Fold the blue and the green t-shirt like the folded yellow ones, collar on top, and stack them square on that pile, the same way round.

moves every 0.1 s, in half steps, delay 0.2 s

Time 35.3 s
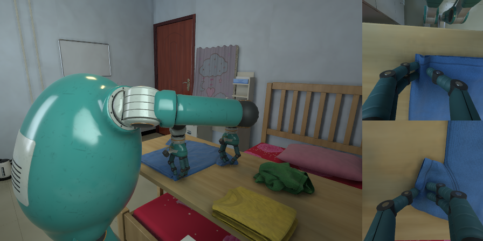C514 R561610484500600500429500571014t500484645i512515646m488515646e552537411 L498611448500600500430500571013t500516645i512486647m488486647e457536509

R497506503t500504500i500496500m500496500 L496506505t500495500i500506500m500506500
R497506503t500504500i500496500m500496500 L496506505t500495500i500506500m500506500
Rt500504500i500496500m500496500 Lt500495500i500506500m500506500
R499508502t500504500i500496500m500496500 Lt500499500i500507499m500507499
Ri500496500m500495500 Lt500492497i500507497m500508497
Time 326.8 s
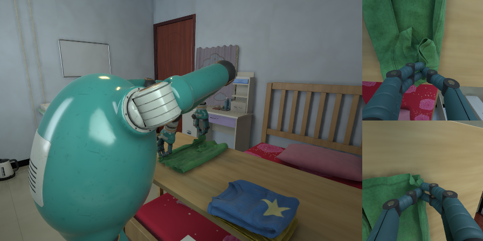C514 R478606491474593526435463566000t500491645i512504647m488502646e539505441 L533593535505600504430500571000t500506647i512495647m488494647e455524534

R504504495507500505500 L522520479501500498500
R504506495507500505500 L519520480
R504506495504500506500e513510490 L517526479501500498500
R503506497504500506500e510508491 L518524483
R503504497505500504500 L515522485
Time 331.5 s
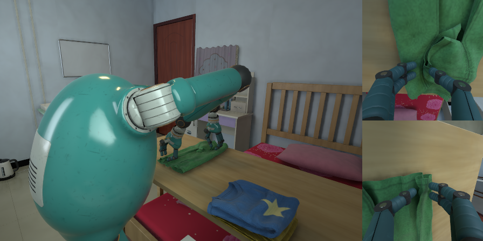C514 R483606486467588534438453563025t500478645i512520646m488521647e550509430 L549606519509599508430500572025t500522645i512479647m488479647e470534518

R511500489486500486500 L508500490501500498500
R512500487485500485500 L508500490501500498500
R512500486483500484500 L508500490
R512502486483500484500 L508498490
R517502485483500482500e473480519 L509494489
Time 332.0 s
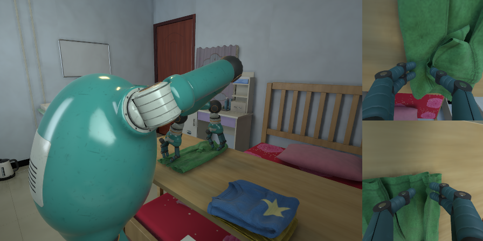C514 R486606482479595522433470568027t500477645i512522646m488522647e543501435 L551606516510599510430500571027t500523645i512479647m488479647e472534515

R518502483482500482500e473482519 L509490489
R516500483482500482500e473486519 L506486490
R516502483481498484500e478492517 L503484493
R518498483487492488500 L493480495499508502500
R518494482496484494500 L483476500498516504500
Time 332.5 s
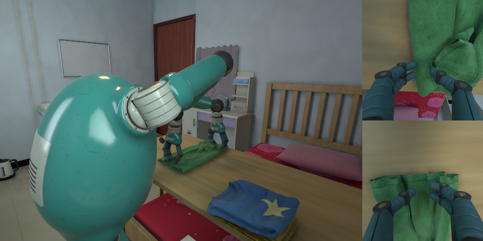C514 R491607477496600505430493571028t500477645i512522646m488522647e536497440 L553604513510599510430500571027t500523645i512479647m488479647e474533512

R520488482501480498500 L468472500498520504500
R519482484504478502500 L451466499498522506500e464464552
R519476486504478502500 L438464498497524507500
R519474486502476501500 L432466498497524507500
R519476486501476503500 L430472497497522507500
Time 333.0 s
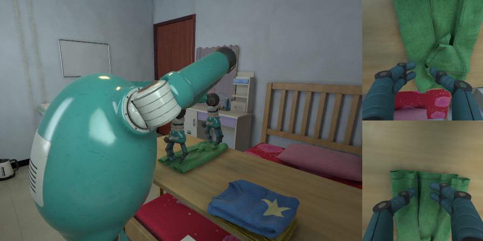C514 R497604473499600503419497559028t500477645i512522646m488522647e538494437 L545596513508599507442499582027t500523645i512479647m488479647e468527520

R517478485503476503500 L432478498498522506500
R517480485504476502500 L435486495497526503500
R517482485506474500500 L438492494496528498500
R514484486506472500500 L442494494494528498500
R514486486506472502500 L443494492494528498500e450488533
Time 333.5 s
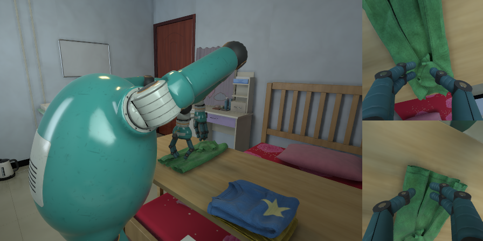C514 R501598469496600505409495541028t500477645i512522646m488522647e544490428 L528590512505600504461498592027t500523645i512479647m488479647e454521534

R516486487504472502500e513490469 L444496490495528496500
R516488487504474500500 L444496490497526497500
R513486488506476500500 L447494491497526497500
R512492487504476502500 L445502491494524498500
R513490490504476500500 L450498490494524498500
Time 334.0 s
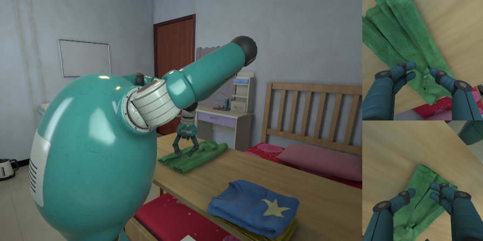C514 R506593465494599509401492513028t500477645i512522646m488522647e548488418 L511588509510600498488503599027t500523645i512479647m488479647e440518542

R513490490504476500500 L450496490497524497500
R511490489504478502500 L453498489497522497500
R511492489504480502500 L457498489496520498500
R510492491504482500500 L459500490496520498500
R509494493504482500500 L460500492497518497500
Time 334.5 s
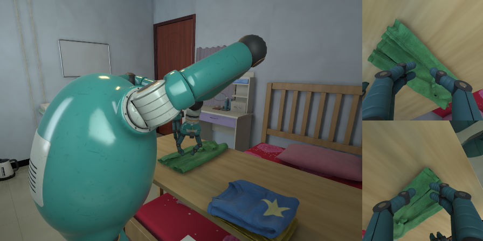C514 R509591462490599512401491491028t500477645i512522646m488522647e552488410 L497588506512599492511506599027t500523645i512479647m488479647e427518547

R507494494504482500500 L463500491499516497500
R507496494502486501500 L467500491498514499500
R504498495500492500500 L481500494498510499500
hold
L500500500
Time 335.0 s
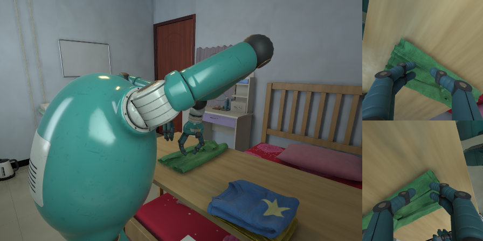C514 R511589460488598513403492475028t500477645i512522646m488522647e555489404 L487588503513599488526508596027t500523645i512479647m488479647e417518549

hold
R499500502500498500500 L499500497
R496504500502494501500 L497506492500506500500
R489510500503488499500 L493510486501512498500
R486514498503484499500e495500517 L489516478501514498500
R483514500503480499500e498502516 L486516475502516496500
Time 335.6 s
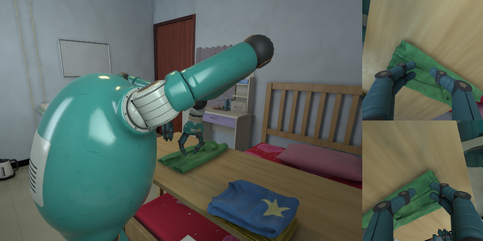C514 R511589461488598513404492473028t500477645i512522646m488522647e555489404 L486588502513598488529508595027t500523645i512479647m488479647e416518550

R483514500503478499500e500508515 L485518474502520496500
R483516500505478498500 L485520472502522496500e506504500
R481518499505476498500 L484522470502522496500
R479518498505476498500 L484520470502522496500
R478516500504476500500 L482520469502520496500
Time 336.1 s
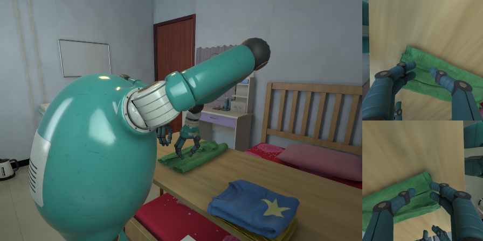C514 R506594460487598514411494455028t500477645i512522646m488522647e554491409 L483593496513598487545506589027t500523645i512479647m488479647e418521550

R481518499503476499500 L484520470502520496500
R483516500503478497500 L487518473502520496500
R483514500503480497500 L487518473502518496500
R486512498503482499500 L488516478502516496500
R487512499502484501500 L490514483501514498500
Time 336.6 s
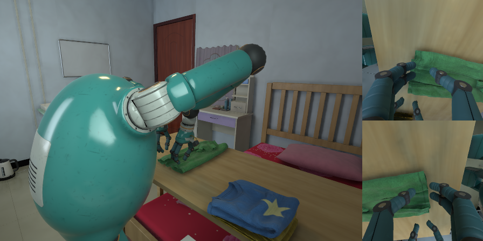C514 R501598460486598514423498436028t500477645i512522646m488522647e554494414 L479599487514598486562502579027t500523645i512479647m488479647e421524550

L494508489
L498502495500502500500
hold
R500500500
hold
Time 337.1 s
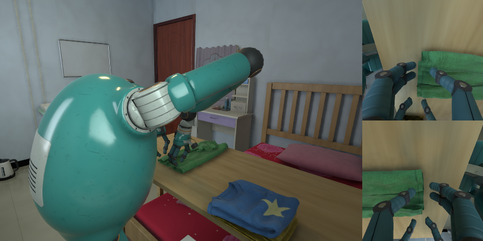C514 R498601460484598514431499428028t500477645i512522646m488522647e553496417 L477601483515598485569500572027t500523645i512479647m488479647e422527549

R502506501501500498500 L502506501
R505514504 L502514501
R506518507 L501520503
R506520507 L501520503
R506520507 L502520501
R506520507 L503520499501502498500
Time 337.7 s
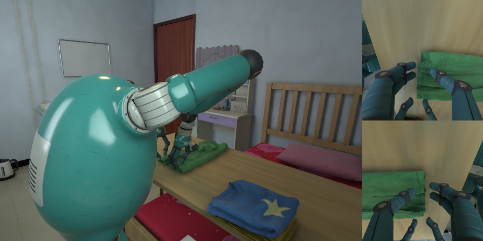C514 R499603461485598515431500428028t500477645i512522646m488522647e554498418 L477603483515598485569501572027t500523645i512479647m488479647e423529549

R506518507e498510510 L502518501
R504516506 L502516501
R503508503501500498500
hold
L500500500
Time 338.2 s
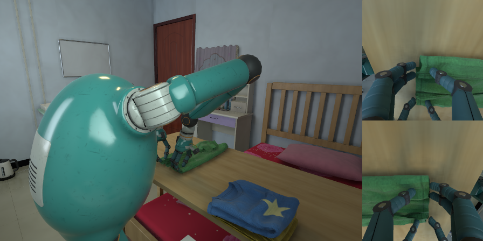C514 R501608463485598515431500428028t500477645i512522646m488522647e554502420 L477609484515598485570500572027t500523645i512479647m488479647e423532549

hold
hold
R499502502 L500502500
R499504502 L500506500
R500506500 L503506499
R500506500 L503506499
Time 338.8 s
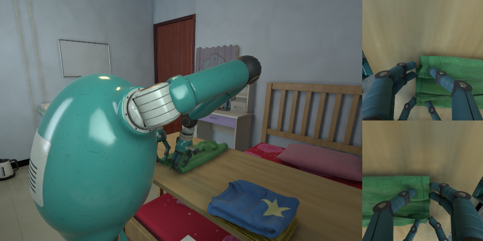C514 R501609463486598515431501428028t500477645i512522646m488522647e554502421 L477610484515598486570500572027t500523645i512479647m488479647e423533549

R500506500 L500506500
R497506501 L500506500
R497506501 L500506500
hold
R500504500 L500506500
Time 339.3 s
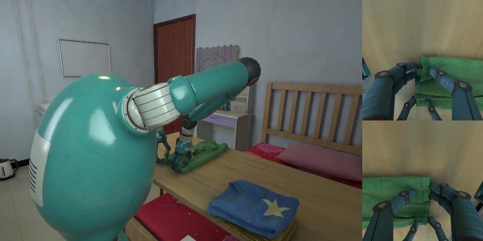C514 R500610463486598515431501428027t500477645i512522646m488522647e554503421 L478611484515598486570500572027t500523645i512479646m488479647e424534549

Rt500500501i500500501 Li500499501
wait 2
R502504501t500505500i500496500m500495500 Lt500496501i500504501m500506500
R503504503i500495500 L503506503
R505504504t500505500m500495500 L505506504t500495500
R505504504t500505500i500495500m500495500 L506506507t500494500i500505500m500506500
R507506505t500505500i500495500m500495500 L506506507t500494500i500506500m500506500
R507506505t500505500i500495500m500495500 L506506507t500494500m500506500
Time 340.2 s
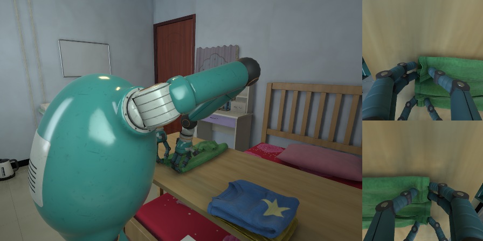C514 R501610464486598515431501428020t500481645i512518646m488518647e554503421 L478611484515598485570500572021t500520646i512480647m488483647e424533549

R505504504t500505500i500495500m500494500 L506504507t500494500i500505500m500506500
R505504504t500505500i500495500m500494500 L504506506t500494500i500505500m500506500
R505506504t500505500i500495500m500494500 L502506505t500494500i500506500m500506500
Rt500505500i500495500m500494500 L501506503t500494500m500507499
Rt500505500i500495500m500494499 Lt500494500i500505500m500507499
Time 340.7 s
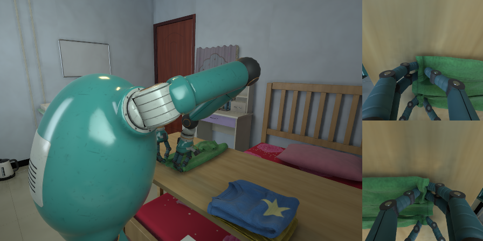C514 R502610465486598515431501428008t500488645i512514647m488511647e554503421 L480611485515598486570500572007t500512646i512485647m488491647e424533549

Rt500501500i500494500m500493499 Lt500499500i500506500m500507499
R502506501t500500499i500494499m500493499 Li500506500
Ri500493499m500493499 L498506499t500500499i500506500m500503498
R502504501i500493499 Li500506499
R502504501 Li500507499
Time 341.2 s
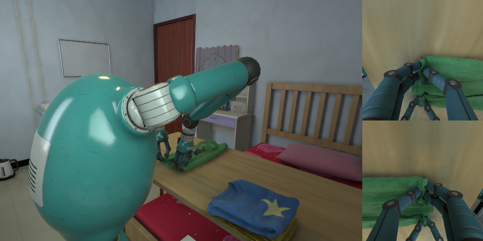C514 R502610465486598515431501428003t500489646i512511647m488506648e553503421 L480611485516598486570499572000t500509647i512492647m488494648e423533549

Rt500501500i500493500 L501506503t500495498i500504498m500505498
Ri500493499 Lt500488495i500508496m500510496
Ri500493499 Lt500483491i500512493m500515493
Rt500506497i500494497m500494497 Lt500481490i500513493m500516492
Rt500513494i500490495m500489495 Lt500482491i500512494
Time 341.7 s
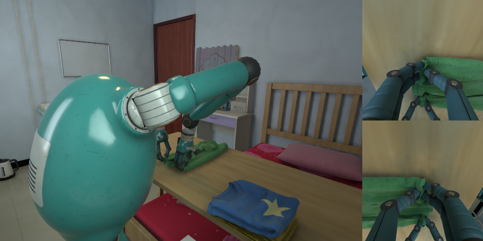C514 R502610465486598515431501428002t500486646i512507648m488504648e553503421 L480611485515598486570500572000t500509646i512495647m488495647e424533549

Rt500519491i500486492m500484492
Rt500519491i500485493m500484492
hold
hold
R502494501 L499492502
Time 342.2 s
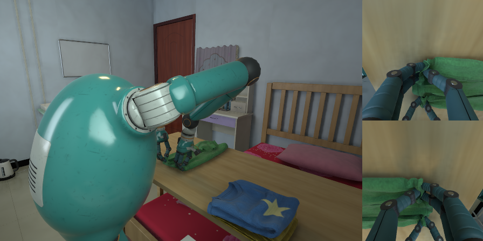C514 R502610465486598515431501428000t500488646i512505646m488502647e554503421 L480611486516598486570499572000t500508645i512497646m488495647e423533549

R502482501 L499480502
R503472503502500501500t500516493i500489495m500487494 L503472503t500485493i500509496m500514494
R504468506t500511496i500493497m500491496 L505468504503498499500t500490496i500505498m500510496
R506466507501500498500t500509496i500494497m500492496 L507466505t500492497i500504499m500509497
R510464508501500498500 L508464507i500504498
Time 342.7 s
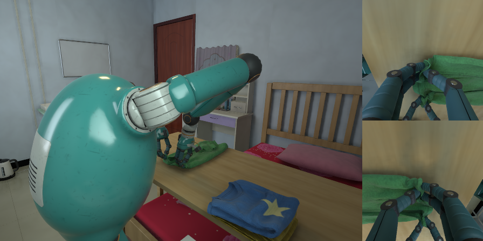C514 R503606466486598516430501428000t500488646i512504647m488502647e554500420 L480606486515598486569499572000t500508645i512497646m488495647e423530549

R511464511 L509464510m500509496
R511464511502500501500 L511466511501500498500
R512466513503500499500 L514466512
R514468514 L515466515503500499500
R517468518501500498500e496482488 L517468518
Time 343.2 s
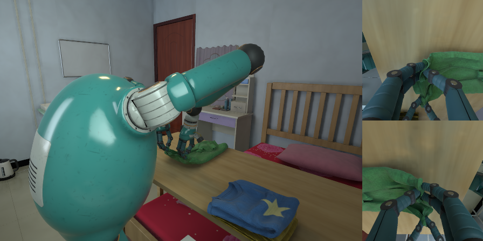C514 R505596468486598517431502428000t500488646i512505647m488502647e553494415 L483596489517598487569498573000t500508646i512497646m488495648e422524549

R517472518e495484491 L517472518
R518474518501500498500 L518474518501500498500
R518478518 L518478518
R517482518 L517480516
R514484514 L514484514
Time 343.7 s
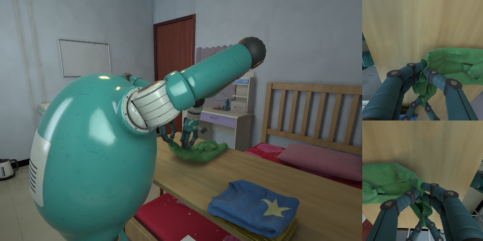C514 R510587473488598518431504428000t500488646i512504647m488502647e552489412 L487588493518598489569496572000t500508646i512497646m488495648e421518549

R509490510503500499500 L507492509
L503498503
hold
hold
hold
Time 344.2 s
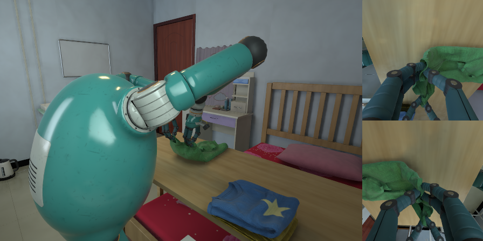C514 R512585476488598519431505428000t500488646i512504647m488502647e553489410 L490585496518598489569496573000t500508646i512497646m488495648e421517549

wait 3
R508494507 L508494507503500499500
R515486515 L517486518
R522482520 L521482522
R523482522501502498500 L522482524501500498500
R525482523 L524482525
R524484525e496496505 L525482528503500499500
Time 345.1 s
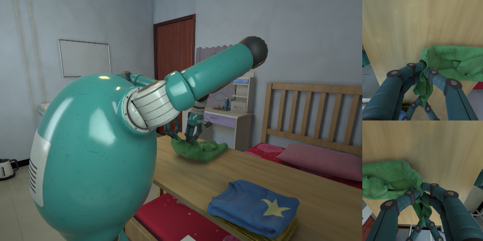C514 R515582478488598519431505428000t500488646i512504647m488502647e553489410 L493583499518598490569495572000t500508646i512497646m488495648e421516549

R528486527501500498500 L527484528503500497500
R530488532 L529488529
R532492533501500498500 L532492533501498498500
R536492534 L535492536e512494496
R537492537503500499500 L536492539503500499500
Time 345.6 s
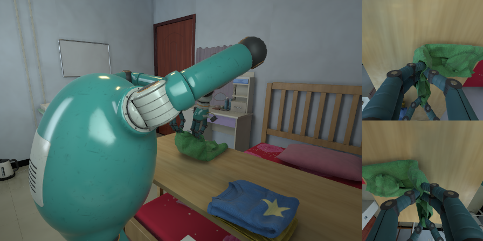C514 R522578486490598519430507429000t500488646i512504647m488502647e553490411 L500578506520598491569492572000t500508646i512497646m488495648e422514548

R537494537503500497500 L536494539503500497500
R538496539e496510520 L536494539
R540500540e495512524 L537498541
R540504540503502497500 L539502542503500499500
R541506538 L540506540503500497500
